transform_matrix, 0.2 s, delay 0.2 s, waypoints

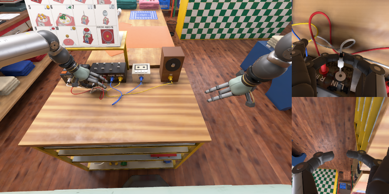R 503 -416 100, 31 -12 -94, 1 99 -12, 25, tips 0 -22 128, 23 102 129, 0 20 131, -23 102 129. L 642 297 36, 7 -32 -94, 3 95 -32, 6, tips 0 14 128, 23 -77 145, 0 -9 131, -23 -78 145. Base. Camera 132 -2 541, 64 -1 -77, -2 -100 0
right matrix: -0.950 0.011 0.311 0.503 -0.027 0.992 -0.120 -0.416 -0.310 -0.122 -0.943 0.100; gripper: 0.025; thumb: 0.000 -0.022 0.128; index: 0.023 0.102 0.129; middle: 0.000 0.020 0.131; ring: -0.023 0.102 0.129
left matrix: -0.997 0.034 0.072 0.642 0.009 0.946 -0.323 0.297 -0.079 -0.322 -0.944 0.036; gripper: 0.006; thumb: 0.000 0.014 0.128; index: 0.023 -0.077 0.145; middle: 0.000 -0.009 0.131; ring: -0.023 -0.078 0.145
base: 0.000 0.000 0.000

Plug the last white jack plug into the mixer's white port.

right matrix: -0.950 0.011 0.311 0.503 -0.027 0.992 -0.119 -0.417 -0.310 -0.122 -0.943 0.100; thumb: 0.000 -0.023 0.129; middle: 0.000 0.021 0.130
left matrix: -0.997 0.034 0.072 0.662 0.009 0.947 -0.321 0.296 -0.079 -0.319 -0.944 0.036; gripper: 0.000; thumb: 0.000 -0.005 0.113; middle: 0.000 0.020 0.108
base: 0.000 -0.001 0.000
